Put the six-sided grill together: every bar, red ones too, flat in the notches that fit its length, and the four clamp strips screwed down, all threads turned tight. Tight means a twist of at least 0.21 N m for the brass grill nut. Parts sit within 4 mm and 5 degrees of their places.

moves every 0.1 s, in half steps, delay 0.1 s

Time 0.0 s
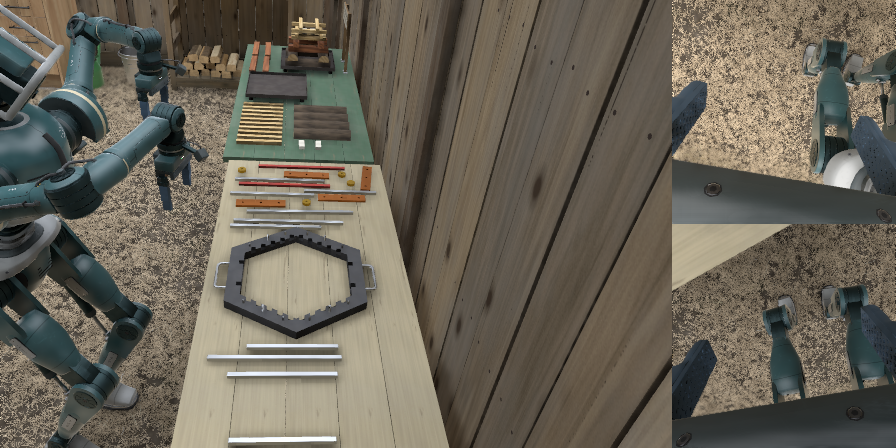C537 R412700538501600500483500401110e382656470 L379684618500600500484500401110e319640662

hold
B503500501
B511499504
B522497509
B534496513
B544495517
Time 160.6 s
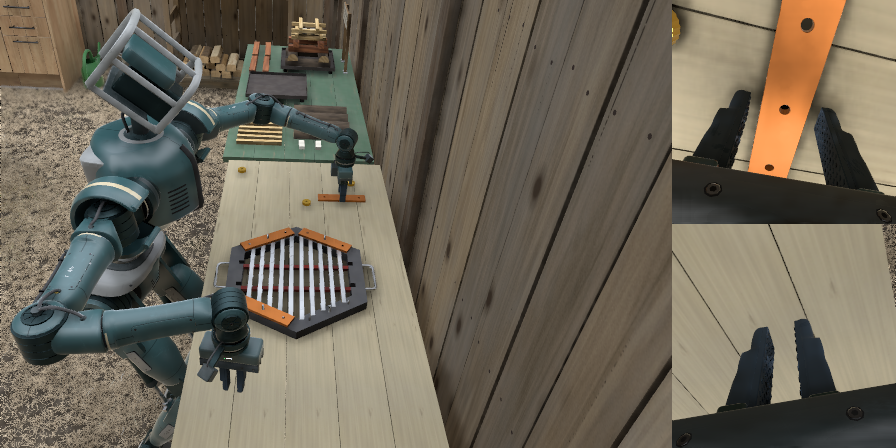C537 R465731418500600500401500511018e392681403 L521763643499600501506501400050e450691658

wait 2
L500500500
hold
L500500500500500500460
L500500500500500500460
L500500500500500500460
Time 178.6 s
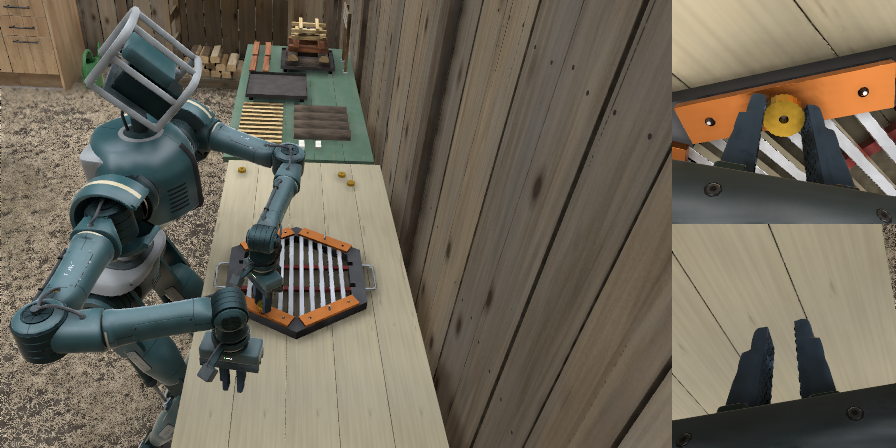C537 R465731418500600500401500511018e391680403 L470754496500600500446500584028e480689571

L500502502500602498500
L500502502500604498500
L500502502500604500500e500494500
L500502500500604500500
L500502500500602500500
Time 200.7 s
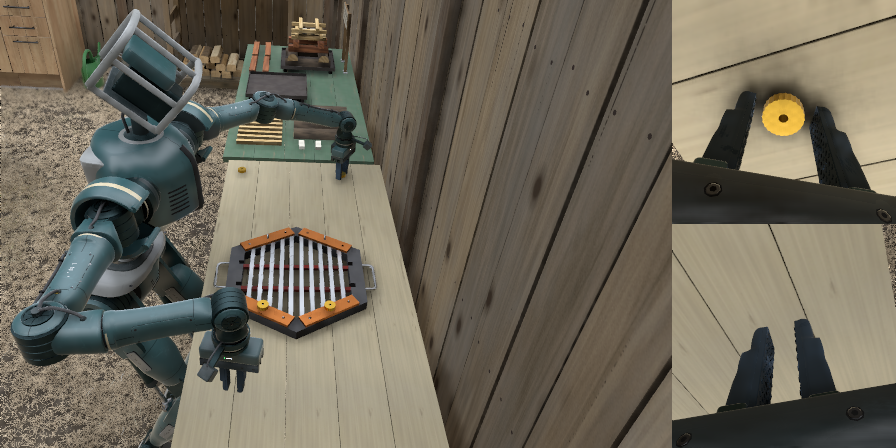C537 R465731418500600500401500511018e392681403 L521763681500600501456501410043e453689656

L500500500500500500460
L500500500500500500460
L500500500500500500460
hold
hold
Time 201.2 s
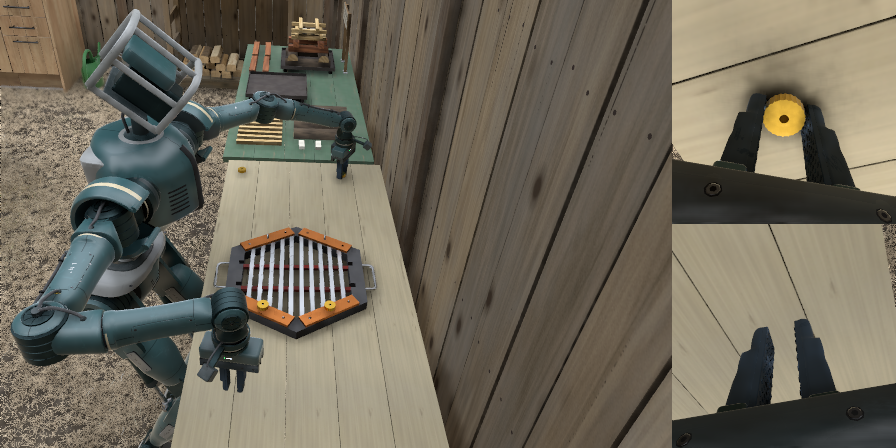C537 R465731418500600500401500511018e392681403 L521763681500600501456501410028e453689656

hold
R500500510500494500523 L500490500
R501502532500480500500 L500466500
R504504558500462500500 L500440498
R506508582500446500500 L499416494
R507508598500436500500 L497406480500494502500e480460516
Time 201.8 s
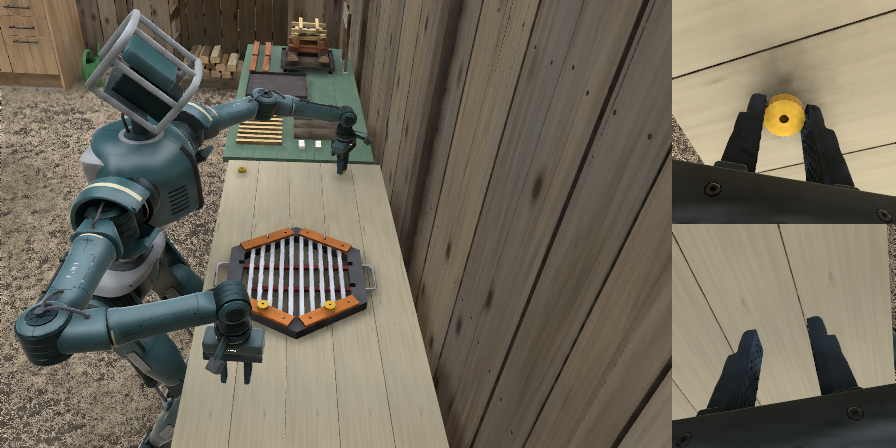C537 R466731425500600500400500495040e394681403 L521756680500600501456501410028e451686658

R507508602502432500500 L492420451500480502500e476462514
R505508603502432500500 L489442423498466500500
R505508603500432500500 L488466405498450500500
R508506604500432500500 L486484397498438500500
R508508604502432500500e586490528 L486496395498436500500
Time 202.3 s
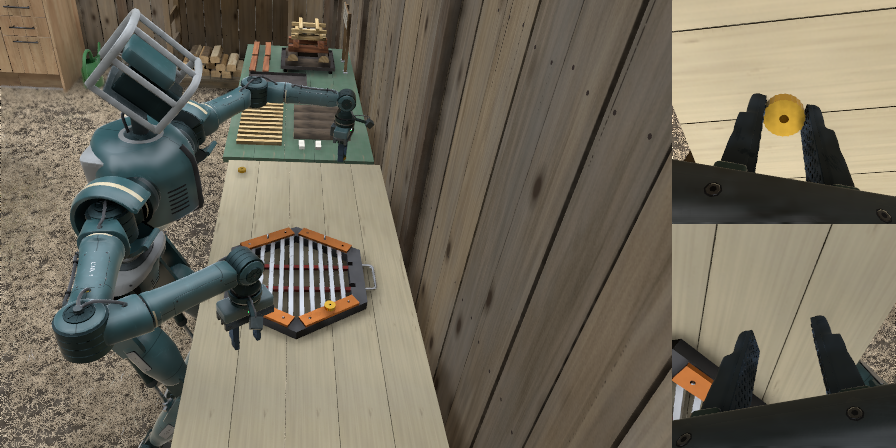C537 R467734453500600499423500437041e410680405 L519738665500600501480501402028e444679662

R507510602502432500500 L486500395498436500500
R507508602502432500500 L486500393498434500500
R507508600502434502500 L486502393498434500500e518492489
R506506594500438500500 L488502393498436500500
R506506582500446500500 L488500393498436500500
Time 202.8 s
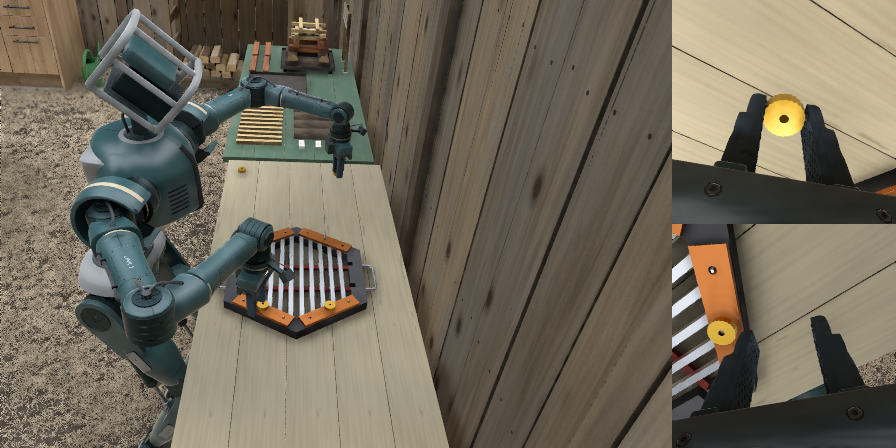C537 R469736481500600500477500403041e434678415 L516737636500600501540501408028e445678661

R505506564502458500500 L486502395498434500500
R503504542502472500500 L486502395500434500500
R501500520 L486500395500434500500
R501500504500498500500 L486500395498434500500e543490464
L486502395498434500500e546488458
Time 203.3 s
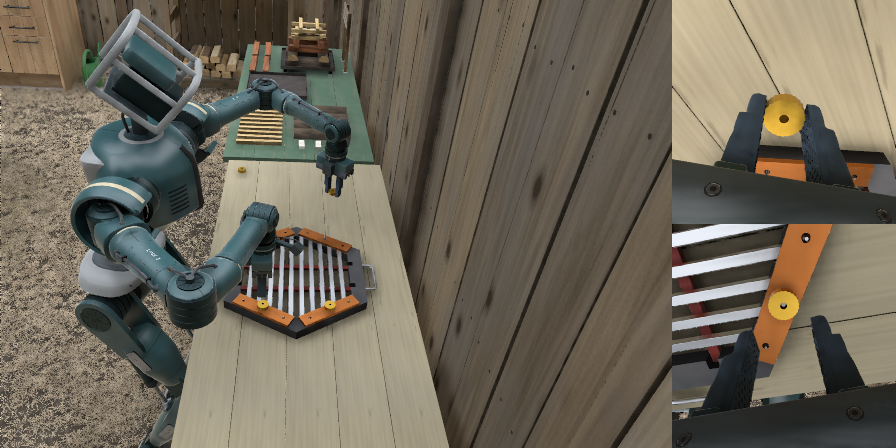C537 R470737497500600500511500401041e447679425 L512738606500600501585501448028e455677655

L486502397500436500500e548492451
R500500500 L488502405500440500500e546498449
L490500417498448500500e539496453
L493500434498458500500
L495500456498472500500
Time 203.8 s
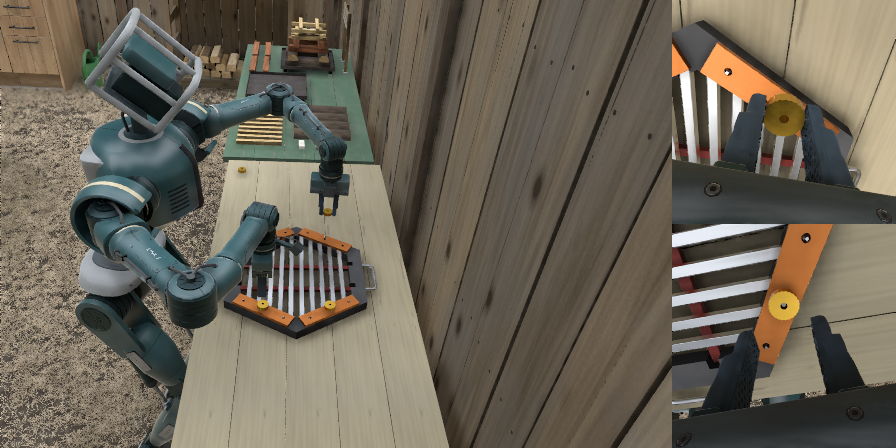C537 R470737497500600500511500401041e447679425 L509738580500600501600500502028e467675642

L496500478500486500500
hold
hold
hold
hold
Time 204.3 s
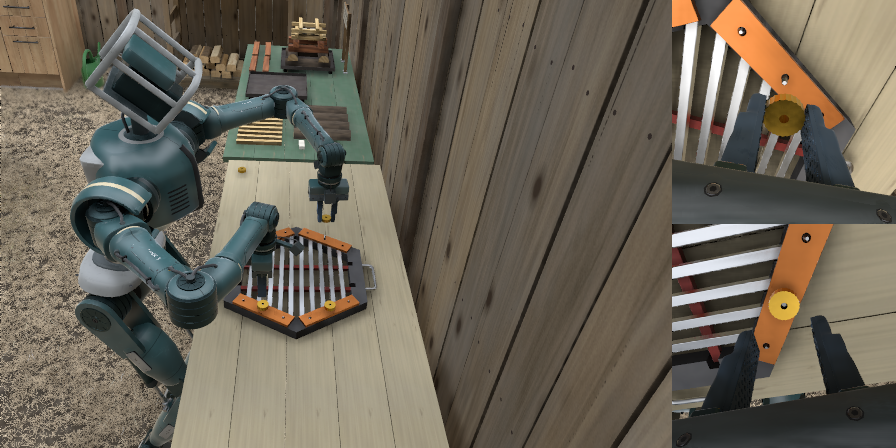C537 R470737497500600500511500401041e447679425 L508738573500600501599500515028e470675638

R502508500502468500500e497498496
R502516500502434500500
R502522500500420498500
R500526500500420498500
R500526500500430500500
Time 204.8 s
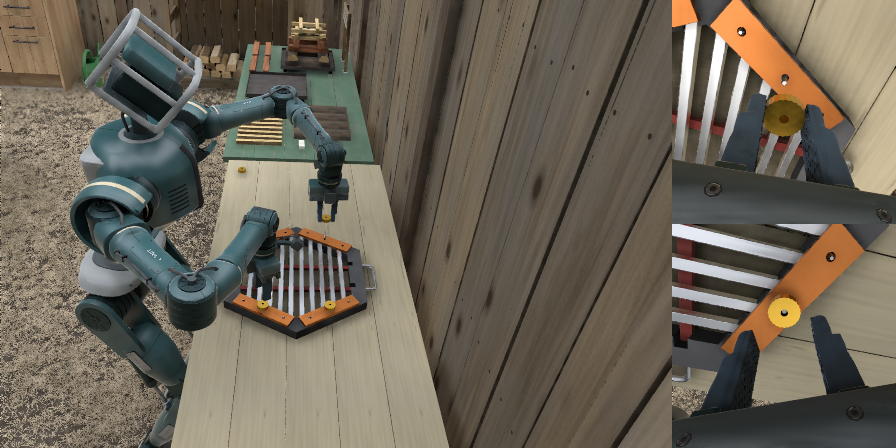C537 R471741496501600500556499417041e447680425 L508738574500600501599500515028e470675638

R502526498500448500500 L500504500500502500500
R502524500502468500500 L500534500500508500500
R500522500500484500500 L500564500500514500500
R500526500 L500560500
R500528500 L500542502500504498500
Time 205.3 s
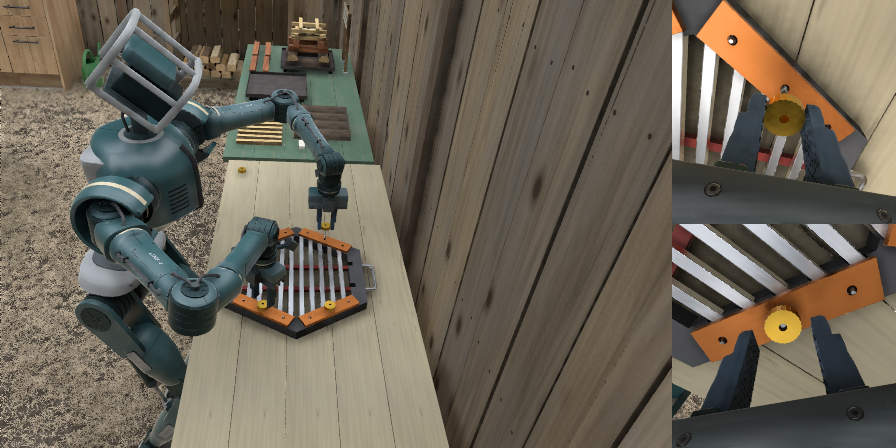C537 R471748496501600500581499442041e447684425 L508747574499600501600501508028e471678637

R500524500 L500526500
R500518500 L500516500
R500510500 L500508500
hold
L500500500
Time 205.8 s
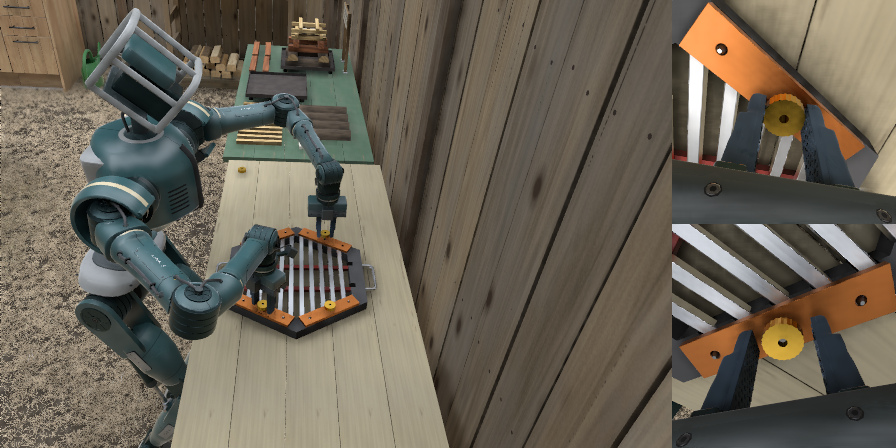C537 R471753496501600500581499441041e447687426 L508753574500600501600500508028e471682637

hold
L500500500
L500506500
R500500500502500498460 L500512500
hold
R500500500500500500500 L500502500
hold
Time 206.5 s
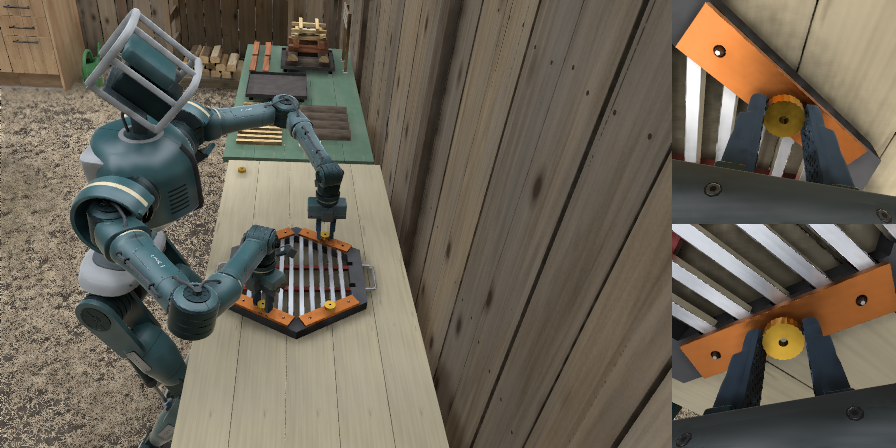C537 R471753496502600501581499441028e447687425 L508754574500600501600500508028e471682637

R500500500500508500500 L500502500500508500500
R500500500500544500500e500496498 L500502500500544500500e502496502
R500500500500582500500 L500502500500582500500
R500500500500600502500 L500502500500600500500
R500500500500604502500 L500502500500604500500e500496502
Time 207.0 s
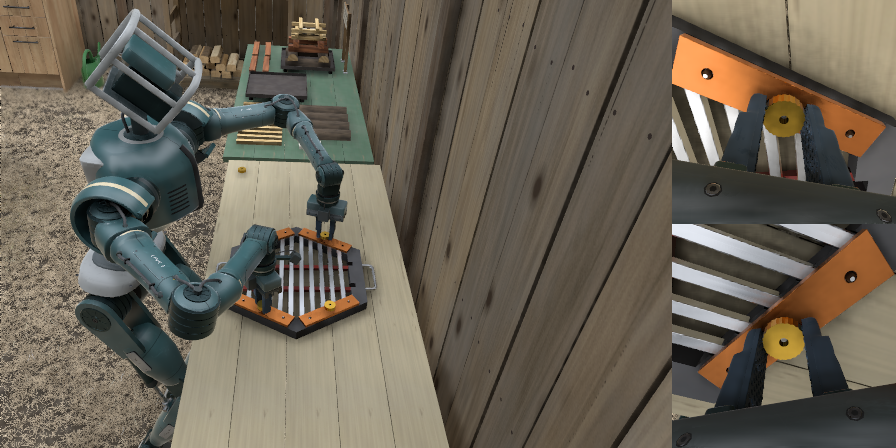C537 R471753496502600500550500413028e447686426 L508754574500600501594500466028e471682637

R502500500500604500500 L500502500500604500500
R502500500500604500500 L500502500500604500500
R502500500500604500500 L500502500500604500500e504500497
R502500500500604500500 L500502500500604500500
R502500500500604500500 L500502502500604500500
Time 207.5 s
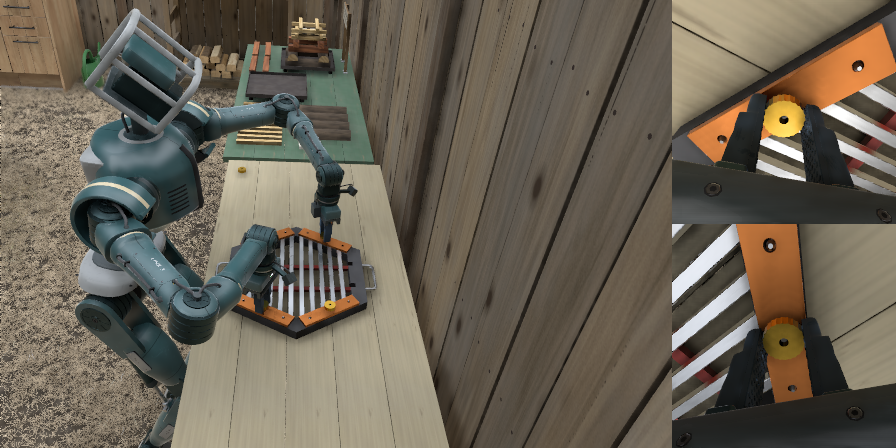C537 R471753496501600500455501411028e447690425 L508754574500600500524500403028e471681637

R502500498500604500500e498504498 L500502502500604500500e502496498
R500500498500604500500 L500502502500604500500
R500500498500604500500 L500502502502604500500
R500500498500604500500 L500502502502604500500
R500500498500604500500 L500502502500604500500e500498502
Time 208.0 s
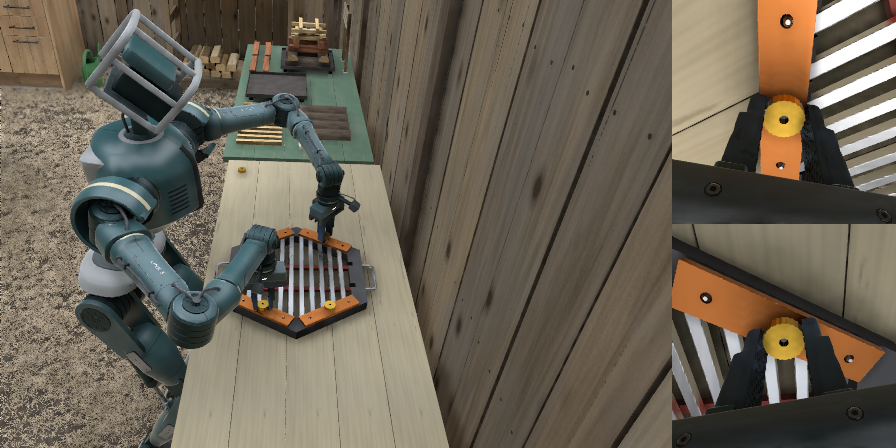C537 R471753497501600501401501488028e446692425 L508754573500600501432500427028e471681636

R500500498500604500500 L500502502500604500500
R500500498500604502500 L500502502500604500500
R500500498500604502500e498506498 L500502502500604500500e500496500
R500500498500604500500 L500502502500602498500
R500500498498604500500 L500502502502602498500
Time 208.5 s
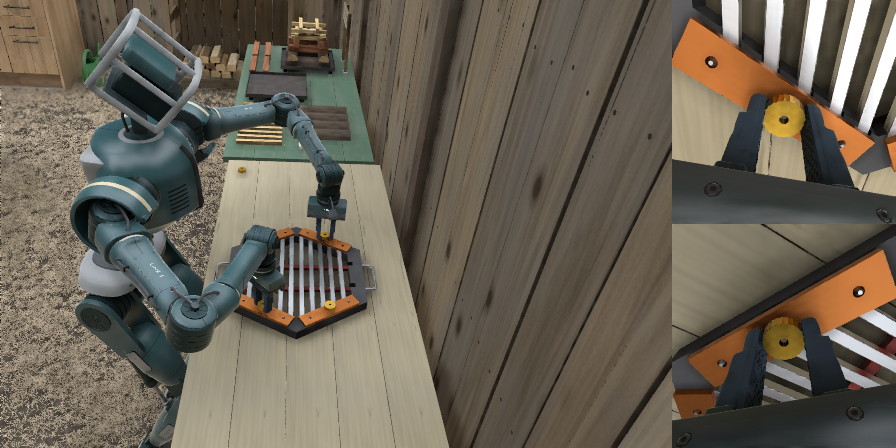C537 R471753496502600501435501576028e445695425 L508754573500600500401500516028e471681636

R500500498500604502500 L500502502502604500500e500498500
R500500500500604502500 L500502502500604500500
R500500500500604500500 L500502502500604500500
R500500500500604500500e500508500 L500502502500604500500e500498500
R500500500500604502500 L500502502500604500500
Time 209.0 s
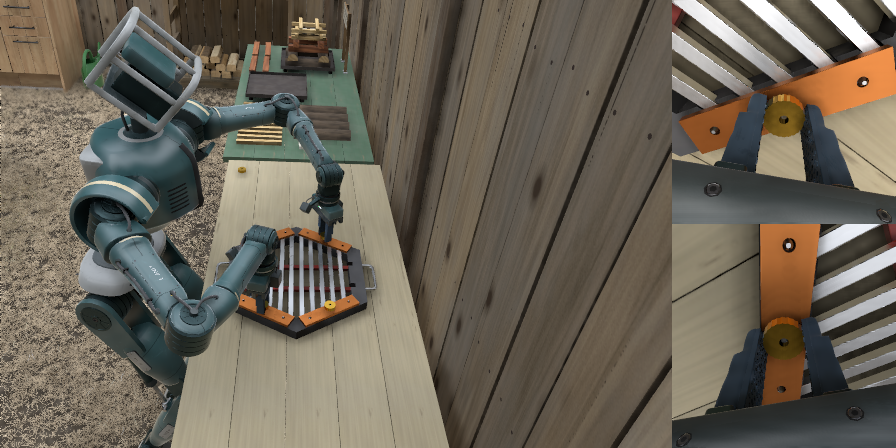C537 R471753496502600500528499596028e445698425 L508754574500600500459500591028e471681637

R500500500500604502500 L500502502500604498500
R500500500500604500500e498510502 L500502502500604498500e500498500
R500500500500602500500 L500502502500604500500
R500500500500596502500 L500502500500596500500
R500500500500560500500 L500502500500560500500
